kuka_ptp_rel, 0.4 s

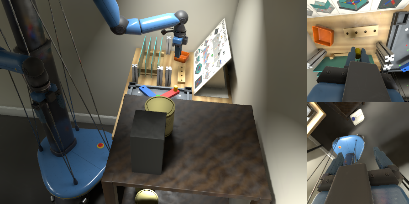R joints 0 -39 141 0 -95 0, 233 -215 190, 14 0 -99, 0 -100 0, 94. L joints 44 17 83 0 -99 -31, 415 534 142, 1 1 -100, 21 -98 -1, 18. Torso joints 818. Base. Camera 1025 -688 1043, -39 62 -69, 84 55 2

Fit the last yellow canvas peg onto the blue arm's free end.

L: PTP_REL {A1 -8.22, A2 -9.56, A3 17.37, A4 -0.06, A5 -7.79, A6 8.22}
L: GRIP(9.4)
